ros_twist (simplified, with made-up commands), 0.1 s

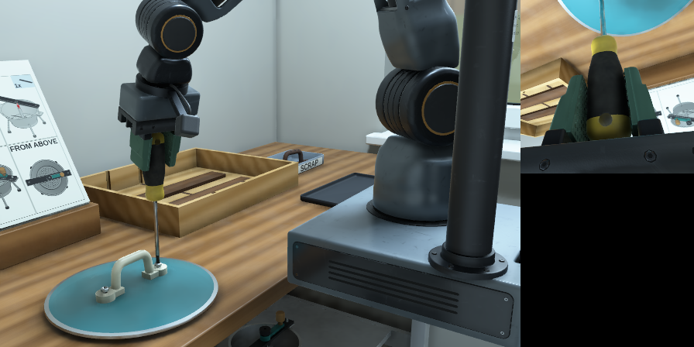R 355 274 201, 30 -6 -95, 25 97 1, 32. Base. Camera -207 797 368, 56 -79 -25, -81 -58 -1

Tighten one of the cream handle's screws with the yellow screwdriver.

twist: {linear: {x: -0.004, y: -0.001, z: 0.000}, angular: {x: 0.04, y: -0.04, z: -1.98}}
gripper: {position: 0.022}
cmd_vel: {linear: {x: 0.000, y: 0.000}, angular: {z: 0.00}}
